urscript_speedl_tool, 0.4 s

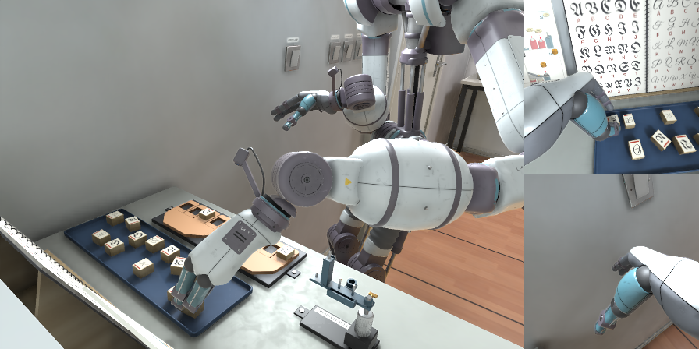R 78 329 1165, -80 58 -16, -20 0 98, 119, tips 21 -14 152, 30 130 154, 6 130 155. L -91 427 480, -39 89 22, 48 -1 88, 17, tips 22 -32 153, 23 -85 155, 9 -54 93. Base. Camera 474, 2 41 91, 100 -4 0

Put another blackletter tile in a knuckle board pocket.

speedl(in_tool([0.000, 0.000, 0.000, 0.00, 0.00, 0.00]), a=5) # right
rq_move(0) # right
set_thumb([0.000, 0.000, 0.000]) # right
set_index([0.000, 0.000, 0.000]) # right
set_middle([0.000, 0.000, 0.000]) # right
speedl(in_tool([-0.015, -0.001, 0.035, 0.01, 0.01, 0.03]), a=5) # left
rq_move(218) # left
set_thumb([0.000, 0.000, 0.000]) # left
set_index([0.000, 0.000, 0.000]) # left
set_middle([0.000, 0.000, 0.000]) # left
set_base([0.000, 0.000, 0.000])
